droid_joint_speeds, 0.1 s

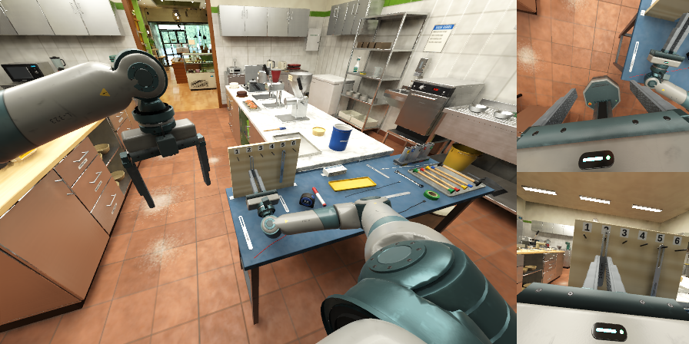R joints 31 56 -67 111 -59 -78 -71, 666 -412 193, 91 -31 26, -32 -95 0, 15. L joints 100 4 -75 93 -78 105 -88, 514 -91 374, 0 0 -100, 0 -100 0, 128. Torso joints 799. Base. Camera 127 -54 679, 65 -47 -59, -58 -81 0

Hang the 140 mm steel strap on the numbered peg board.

[0.05, -0.05, 0.03, -0.17, 0.02, 0.11, 0.06, 1.00, 0.00, 0.00, 0.00, 0.00, 0.00, 0.00, 0.00, 0.00, 0.000, 0.000, 0.000, 0.00]
